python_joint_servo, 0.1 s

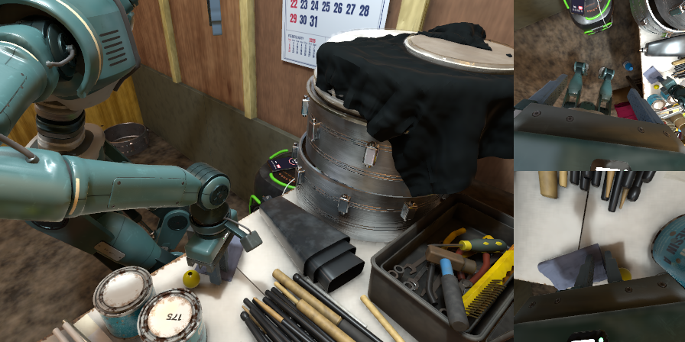R joints 3 88 -38 119 -111 61 -113, 292 -408 15, 1 -1 -100, -53 -85 0, 21. L joints 120 16 -86 98 -60 97 -94, 353 -2 387, 0 0 -100, 0 -100 0, 110. Torso joints 370. Camera 303 -801 516, 14 81 -57, 98 -19 -2
right.servo_j([0.048, 1.543, -0.656, 2.075, -1.937, 1.060, -1.973])
right.gripper.move(0.021)
left.servo_j([2.090, 0.272, -1.498, 1.715, -1.041, 1.695, -1.646])
left.gripper.move(0.110)
torso.move(0.370)

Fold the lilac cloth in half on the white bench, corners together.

right.servo_j([0.065, 1.560, -0.639, 2.083, -1.903, 1.081, -1.932])
